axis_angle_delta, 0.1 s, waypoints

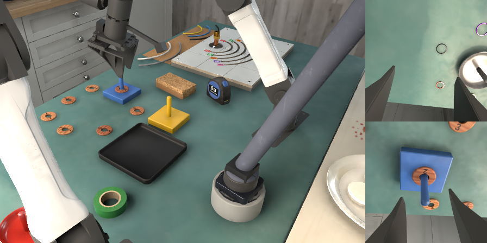R 456 -106 88, 23 11 -97, -46 89 -1, 55. L 397 295 117, -2 -3 -100, -6 100 -3, 75. Camera -198 400 505, 53 -61 -59, -74 -67 3

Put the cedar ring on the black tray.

right position: 1.2 0.2 -3.1; rotation: 0.45 -0.89 0.01 1.9
